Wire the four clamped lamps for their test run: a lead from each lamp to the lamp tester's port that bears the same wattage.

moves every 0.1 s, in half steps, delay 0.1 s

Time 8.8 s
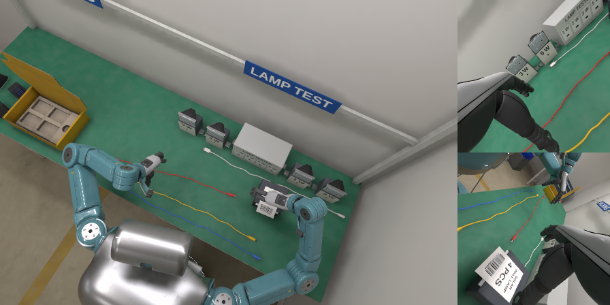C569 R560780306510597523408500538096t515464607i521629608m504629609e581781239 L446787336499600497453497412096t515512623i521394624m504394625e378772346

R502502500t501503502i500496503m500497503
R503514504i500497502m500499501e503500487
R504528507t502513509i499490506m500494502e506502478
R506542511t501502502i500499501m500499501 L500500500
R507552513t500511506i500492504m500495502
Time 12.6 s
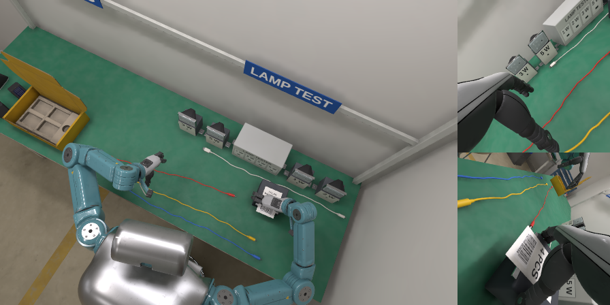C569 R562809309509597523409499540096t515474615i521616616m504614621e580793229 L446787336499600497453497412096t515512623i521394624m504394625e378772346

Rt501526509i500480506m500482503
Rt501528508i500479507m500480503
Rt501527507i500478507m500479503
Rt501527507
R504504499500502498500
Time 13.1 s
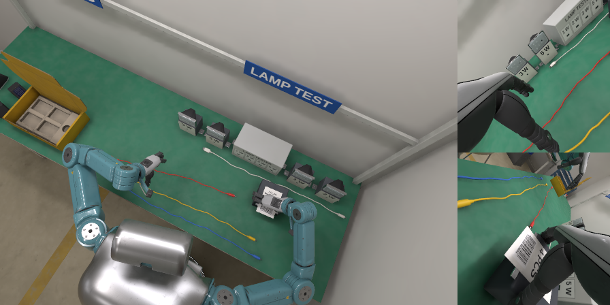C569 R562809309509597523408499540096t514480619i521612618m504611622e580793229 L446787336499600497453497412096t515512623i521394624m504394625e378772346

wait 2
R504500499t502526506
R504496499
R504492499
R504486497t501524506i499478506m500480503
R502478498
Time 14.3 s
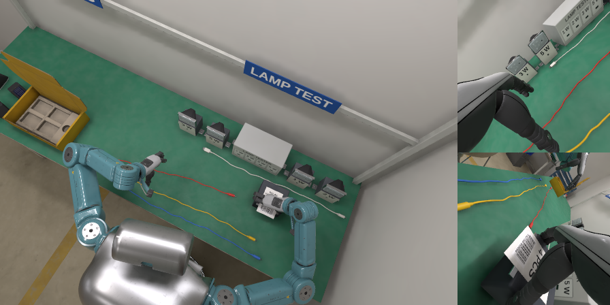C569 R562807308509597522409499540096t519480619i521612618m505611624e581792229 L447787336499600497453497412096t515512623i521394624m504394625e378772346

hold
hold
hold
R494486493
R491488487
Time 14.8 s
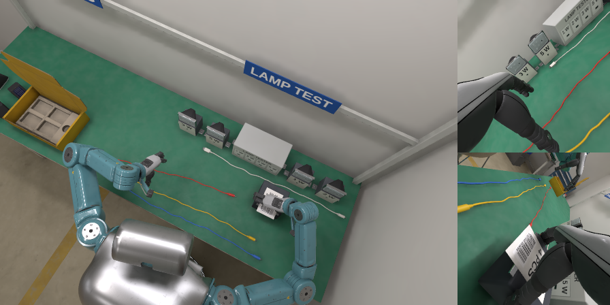C569 R562806308509597522409499541096t521480619i520612618m506610623e581792229 L447787336499600497453497412096t515512623i521394624m504394625e378772346

R490488480
R487486476
R487484476
R490476480
R493484485
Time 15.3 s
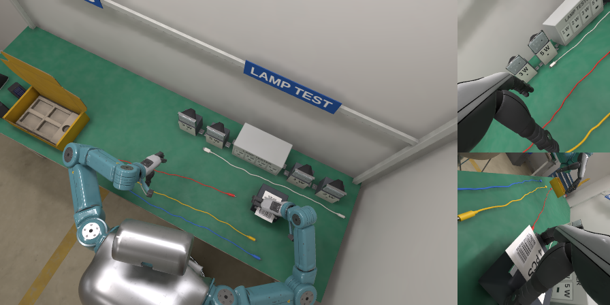C569 R560806304510597522409499541096t521481619i520612618m505611623e581792224 L447787336499600497453497412096t515512623i521394624m504394625e378772346

R493498487
R496510489e502498479
R496512493
R497508496
R500506500
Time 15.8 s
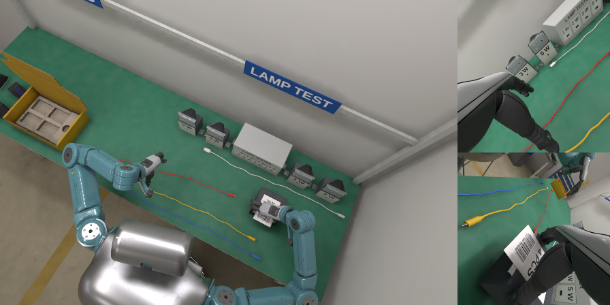C569 R559807301510597523409499541096t522480619i521612618m505610623e581791220 L446787335499600497453497412096t515512623i521394624m504394625e378772346

hold
hold
hold
R501512506t497519506i499490503m500493501
Rt499500500i500500501m500500501
Rt499499500i500501500m500501500
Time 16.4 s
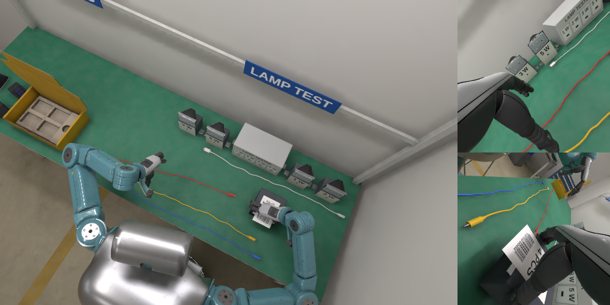C569 R558808300510597523409499541096t525479619i522612618m506610623e581792219 L446787335499600497453497412096t515512623i521394624m504394625e378772346

Rt497499499i499501499m499502499
Rt497499499i499501498m499502498
R500508502t498498499i499502498m500503498
Rt495492494i500512492m500511492
Rt496489490i500512492m499513491
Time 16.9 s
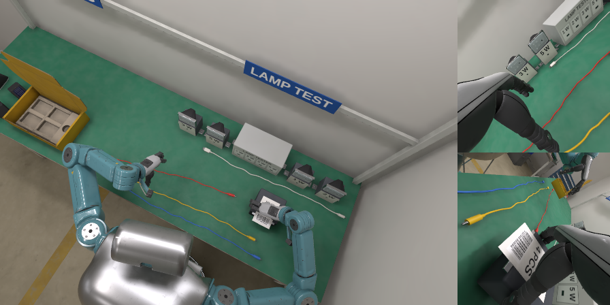C569 R559809302510597523409500541096t524476617i522616616m505614621e581792220 L446787336499600497453497412096t515512623i521394624m504394625e378772346

Rt490492489i500510493m499510492
Rt490498493i499503498
Rt491501497i499500501
Rt495500498i500498502
Rt499499498
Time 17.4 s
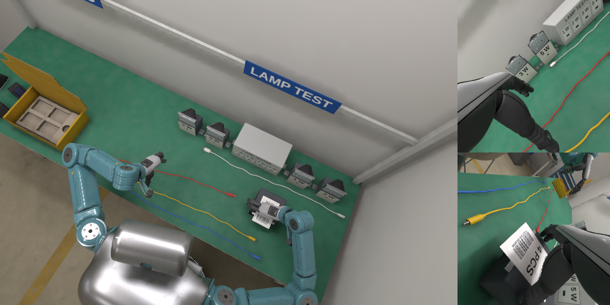C569 R559809301510597523409500541096t510467607i521627609m505626612e581792220 L446787336499600497453497412096t515512623i521394624m504394625e378772346

Rt501499499i500499501
R500494500t503499499
R500482498t504499499
R499464494t505499501
R496446493t504499502
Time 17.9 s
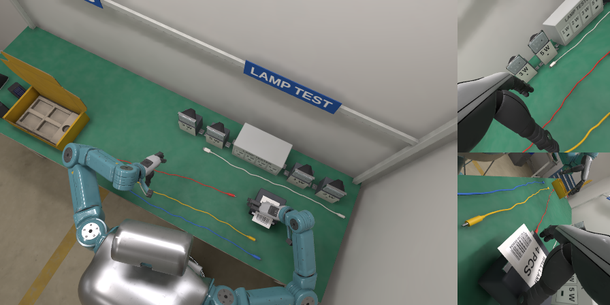C569 R559805301510597523409500541096t512467607i521626611m505626612e582791221 L446787336499600497453497412096t515512623i521394624m504394625e378772346

R496440493t503500502
R497448495t501501502
R499466496
hold
hold
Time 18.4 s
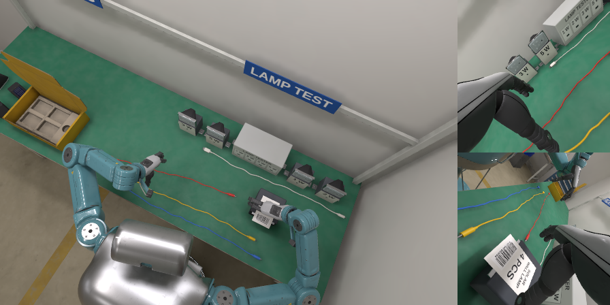C569 R558795299510597523409500541096t515467610i521626611m505626612e583787224 L446787336499600497453497412096t515512623i521394624m504394625e378772346

hold
Ri500499501m499499500
Rt500504504i498495505m499485503
Rt502510508i496488509m500444498
Rt501516511i495483511m501428478
Rt501516509i496485508m502439460
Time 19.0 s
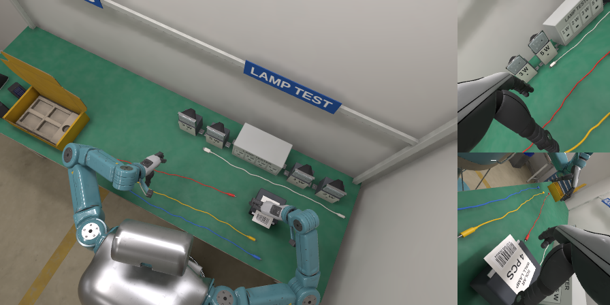C569 R558795299510597523409500541096t516476618i517616619m505574610e583787224 L446787336499600497453497412096t515512623i521394624m504394625e378772346

Rt501511505
Rt499506502
Rm501498494
hold
hold
hold
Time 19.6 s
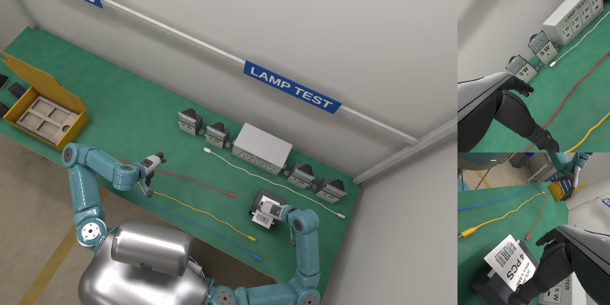C569 R558795299510597523409500541072t515488623i515606623m506544575e583787224 L446787336499600497453497412096t515512623i521394624m504394625e378772346

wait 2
Li499500500m500507500
Li497500500m500533494
Li495500500m501555473
Li495500500m502551457
Lm501529460
Lm500509479
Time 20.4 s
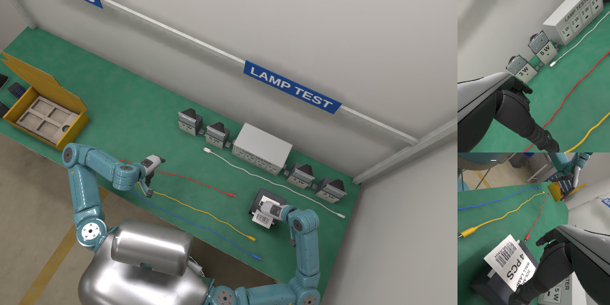C569 R558795299510597523409500541072t515488623i515606623m506544575e583787224 L446787336499600497453497412074t515512623i516395624m505452592e378772346

Lm501503493
Lm501500494
hold
hold
hold
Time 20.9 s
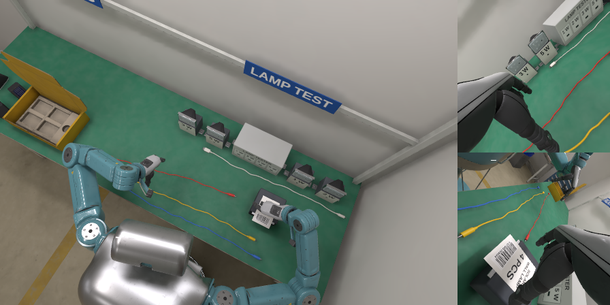C569 R558795299510597523409500541072t515488623i515606623m506544575e583787224 L446787336499600497453497412072t515512623i515395624m507456574e378772346

hold
R500496500t500511501i500487502 L514506509502506502500t500495502i500511502e500496500
R500494500t500516501i500482499 L529514521507514505500t500489501i500516500e502490502
R500492502t500516498i500483496 L545522532509522506500t500489501i500516497e507488503
R500492502t500513491i500487487 L557528537512528508500t500489500i500512490e511484504
R500490500t501513484i501488485 L564532544514530507500t500491496i501512484e520490506
